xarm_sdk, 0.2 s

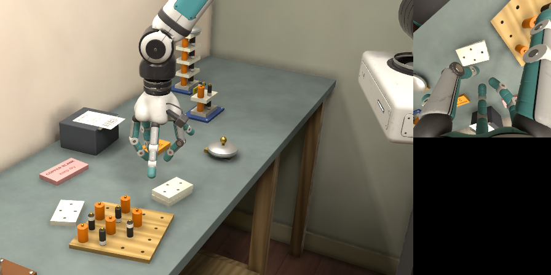R 602 19 105, -1 -1 -100, 97 -26 -1, 28, tips 0 -22 147, 113 -37 129, 13 18 147, -13 18 146, -112 -36 130. Camera 437 1116 673, 5 -90 -43, -100 -8 5
arm.set_servo_cartesian([602.3, 19.0, 104.7, -179.6, 0.5, 75.1])
arm.set_gripper_position(152)
arm.move_thumb(0.0, -22.4, 146.5)
arm.move_index(113.1, -36.8, 128.9)
arm.move_middle(12.9, 17.9, 146.8)
arm.move_ring(-12.7, 18.0, 146.1)
arm.move_little(-111.8, -36.2, 130.2)

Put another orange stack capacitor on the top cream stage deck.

arm.set_servo_cartesian([608.5, 72.3, 99.6, -179.8, 0.1, 74.1])
arm.set_gripper_position(153)
arm.move_thumb(0.0, -22.4, 146.1)
arm.move_index(113.8, -37.1, 128.2)
arm.move_middle(12.5, 18.3, 146.3)
arm.move_ring(-12.8, 18.3, 146.3)
arm.move_little(-113.3, -36.4, 128.7)
